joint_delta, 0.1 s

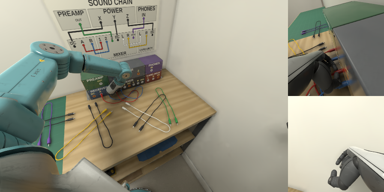R joints 22 10 13 140 16 -80 51, 524 -275 241, 67 47 -58, 71 -63 31, 11, tips 18 29 106, 18 65 107, 6 44 74. L joints 102 48 -122 81 79 -83 -162, 530 452 23, 46 21 -86, 83 -47 32, 1, tips 16 -35 107, 19 -57 110, 7 -45 63. Torso joints 274. Base. Head 28 45. Camera 153 38 511, 62 33 -71, 47 -88 0

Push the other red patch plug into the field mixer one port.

R500500500500500500500501t500500500i500500500m500500500 L521519502548497480520501t500500500i499499499m500500500 B500500500 E499500
